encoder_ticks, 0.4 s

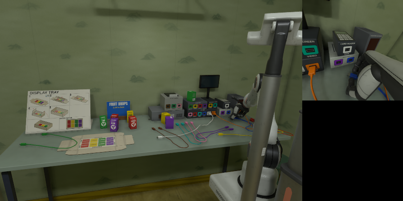R joints 33 28 94 41 23 -30, 730 -315 824, 31 28 -91, 75 -65 6, 12, tips 24 43 155, 25 90 157, 9 62 105, -14 57 94, -31 55 85. Torso joints 344. Base. Camera -563 670 1391, 94 -21 -27, -21 -98 1
2428,2366,3115,2518,2304,1708,12,24,43,155,25,90,157,9,62,105,-14,57,94,-31,55,85,344,0,0,2048

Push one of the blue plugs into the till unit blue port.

2428,2367,3115,2517,2304,1708,4,24,49,155,25,83,157,9,62,105,-14,57,94,-30,56,84,344,0,0,2048
